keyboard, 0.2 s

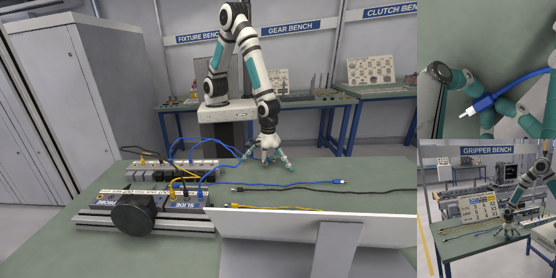R 217 473 739, 0 100 0, 52 0 86, 21, tips 0 -19 133, 107 -35 134, 11 15 132, -10 15 132, -107 -35 134. Base. Camera 473, -4 41 91, 99 11 0

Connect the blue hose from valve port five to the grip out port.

> index -1 1 1
